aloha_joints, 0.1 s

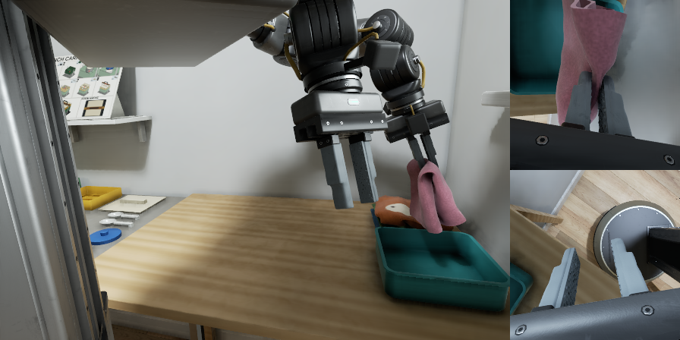R joints 96 -18 -120 135 -72 -1 139, 248 -104 271, 0 -34 -94, -99 -16 6, 34. L joints 73 17 -87 89 -67 -27 26, 571 49 238, 28 -23 -93, 73 -58 36, 9. Torso joints 945. Base. Camera 16 -365 388, 36 90 -24, 92 -38 -5
[1.268, 0.293, -1.523, 1.559, -1.174, -0.473, 0.453, 0.08, 1.684, -0.318, -2.100, 2.349, -1.261, -0.010, 2.422, 0.30, 0.945, 0.000, 0.000, 0.000]

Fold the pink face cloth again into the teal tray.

[1.264, 0.271, -1.527, 1.537, -1.169, -0.478, 0.448, 0.06, 1.683, -0.316, -2.101, 2.351, -1.260, -0.011, 2.422, 0.30, 0.945, 0.000, 0.000, -0.001]
